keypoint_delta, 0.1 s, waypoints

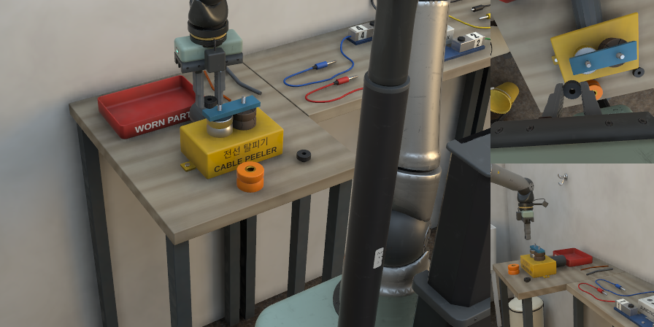R -57 758 1269, 0 100 0, 93 0 36, 25. Camera 911, 1 58 82, 100 -1 0

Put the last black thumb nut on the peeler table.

R477545451523501520478501482
